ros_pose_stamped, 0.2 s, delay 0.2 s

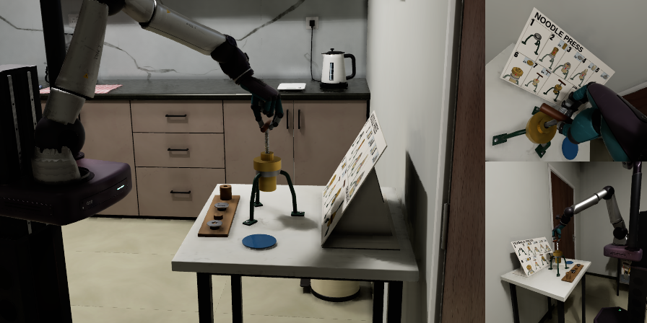R 413 427 265, 0 0 -100, 99 14 0, 11, tips 14 34 124, 23 59 125, 6 60 125, -10 42 56, -22 42 51. Base. Camera 1043 -1085 630, -41 87 -28, 91 42 -3
pose: {position: {x: 0.4135, y: 0.4271, z: 0.2654}, orientation: {x: -0.654, y: -0.756, z: 0.000, w: 0.001}}
gripper: {position: 0.0108}
thumb: {thumb_x: 0.0144, thumb_y: 0.0339, thumb_z: 0.1239}
index: {index_x: 0.0232, index_y: 0.0593, index_z: 0.1254}
middle: {middle_x: 0.0060, middle_y: 0.0602, middle_z: 0.1251}
ring: {ring_x: -0.0099, ring_y: 0.0425, ring_z: 0.0561}
little: {little_x: -0.0218, little_y: 0.0415, little_z: 0.0511}
base: {forward: 0.0000, left: 0.0000, turn_left: 0.000}

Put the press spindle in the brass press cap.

pose: {position: {x: 0.4137, y: 0.4262, z: 0.2645}, orientation: {x: -0.689, y: -0.725, z: 0.000, w: -0.002}}
gripper: {position: 0.0000}
thumb: {thumb_x: 0.0148, thumb_y: 0.0378, thumb_z: 0.1230}
index: {index_x: 0.0232, index_y: 0.0568, index_z: 0.1249}
middle: {middle_x: 0.0058, middle_y: 0.0580, middle_z: 0.1245}
ring: {ring_x: -0.0100, ring_y: 0.0427, ring_z: 0.0558}
little: {little_x: -0.0211, little_y: 0.0407, little_z: 0.0518}
base: {forward: 0.0001, left: 0.0001, turn_left: 0.000}
